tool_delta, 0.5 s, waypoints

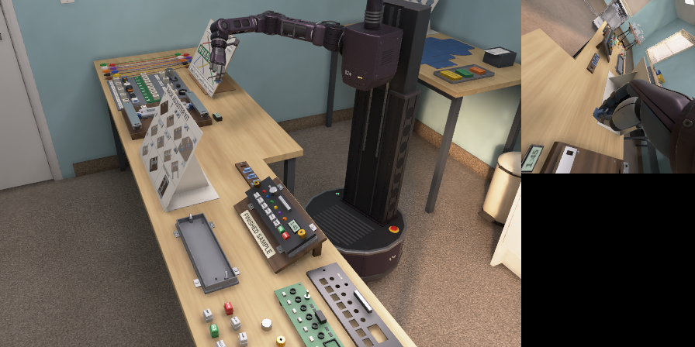R -174 717 1798, -20 98 -9, 18 -5 -98, 3, tips 13 32 104, 20 47 106, 4 48 105, -8 34 48, -17 32 45. Base. Camera 1707, 0 55 83, 100 0 0

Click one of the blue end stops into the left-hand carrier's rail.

R496480494500500502497t503522490i498488495m500491495r500500499l501500500 B500500500
